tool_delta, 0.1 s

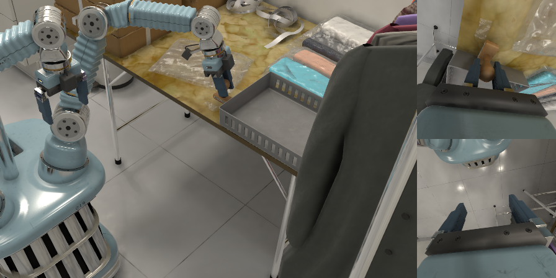R -325 797 954, 0 100 0, 67 0 74, 94. L 80 925 1215, 30 95 -9, 45 -6 89, 30. Camera 1738, 2 68 73, 100 -3 0

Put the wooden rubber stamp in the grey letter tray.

R500500500500500500500 L487503454500500500471
